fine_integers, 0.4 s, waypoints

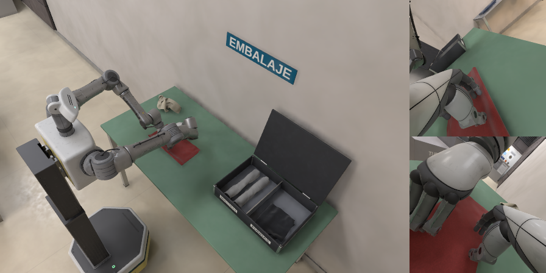R 712 4 36, 3 0 -100, -3 100 0, 41, tips 14 22 134, 25 79 136, 7 79 136, -11 80 132. L 597 1 36, 7 0 -100, -2 100 0, 41, tips 14 -22 134, 25 -79 135, 7 -79 135, -12 -80 131. Base. Camera -152 -1105 1603, 47 47 -75, 72 -69 2
71234,437,3610,-500,31089,66,4126,1384,2194,13437,2487,7943,13552,669,7937,13552,-1137,7975,13167,59730,128,3648,-326,30684,-51,4102,1390,-2217,13417,2484,-7935,13524,682,-7943,13540,-1152,-8001,13130,0,0,0

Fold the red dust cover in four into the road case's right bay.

71331,339,1786,-472,31077,125,4112,1424,2244,13443,2485,7948,13550,667,7942,13548,-1135,7981,13165,59734,163,1875,-353,30674,-41,4121,1402,-2195,13419,2482,-7939,13521,679,-7946,13536,-1150,-8007,13128,2,0,1
